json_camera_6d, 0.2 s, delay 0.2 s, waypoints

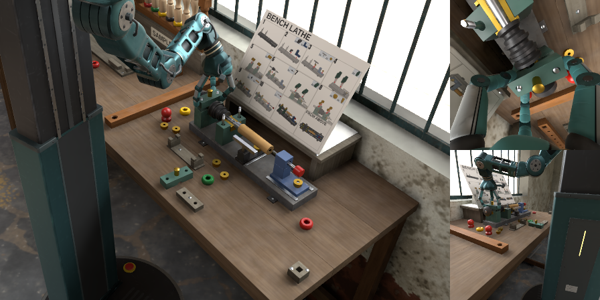R -33 -180 1733, -7 78 63, -94 -27 23, 69, tips 0 -26 152, 65 37 153, -24 14 152. Base. Camera 1093, 7 -77 -64
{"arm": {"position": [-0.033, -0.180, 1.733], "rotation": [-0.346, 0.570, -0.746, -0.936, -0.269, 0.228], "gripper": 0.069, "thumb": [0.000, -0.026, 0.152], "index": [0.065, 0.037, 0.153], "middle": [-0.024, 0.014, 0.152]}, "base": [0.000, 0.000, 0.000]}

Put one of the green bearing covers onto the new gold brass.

{"arm": {"position": [-0.034, -0.172, 1.739], "rotation": [-0.346, 0.569, -0.746, -0.936, -0.269, 0.228], "gripper": 0.055, "thumb": [-0.001, -0.008, 0.145], "index": [0.048, 0.028, 0.157], "middle": [-0.004, -0.006, 0.140]}, "base": [0.000, 0.000, 0.000]}
